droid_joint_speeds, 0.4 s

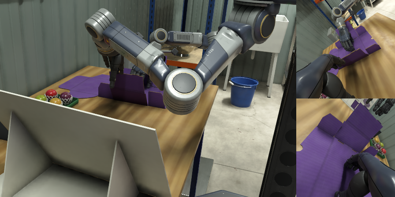R joints 37 52 -78 81 75 -65 -48, 493 -51 797, 5 0 -100, 16 99 1, 70, tips 15 5 124, 21 90 126, 4 91 125, -12 92 122, -28 94 107. L joints 59 62 -61 84 94 -92 -57, 480 242 935, 2 -8 -100, -23 97 -9, 96, tips 15 11 123, 21 -105 125, 4 -105 125, -13 -105 121, -28 -103 103. Torso joints 538. Base. Camera 30 1141 1280, 32 -87 -38, -93 -37 6

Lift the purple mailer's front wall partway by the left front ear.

[0.00, 0.00, 0.00, 0.00, 0.00, 0.00, 0.00, 0.24, 0.000, 0.000, 0.000, 0.000, 0.000, 0.000, 0.000, 0.000, 0.000, 0.000, 0.000, 0.000, 0.000, 0.000, 0.000, 0.26, -0.22, -0.07, 0.67, -0.23, 0.12, 0.07, 0.09, 0.000, -0.015, 0.003, 0.000, 0.015, 0.002, 0.000, 0.011, 0.001, 0.000, 0.013, 0.000, 0.000, 0.007, 0.003, 0.000, 0.000, 0.000, 0.000]
